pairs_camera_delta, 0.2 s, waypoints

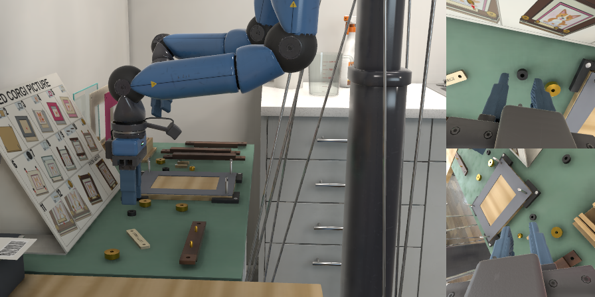R -163 -103 1599, 1 83 -55, -73 39 56, 25. L -185 94 1222, 0 97 23, 7 -23 97, 34. Base. Camera 418, 0 -97 -23

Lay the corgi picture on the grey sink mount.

R: position x=-21 y=-19 z=+13 rotation rx=+3.5 ry=-6.3 rz=+4.9 | L: position x=+0 y=+0 z=+0 | base forward=+0 left=+0 turn_left=+0.0
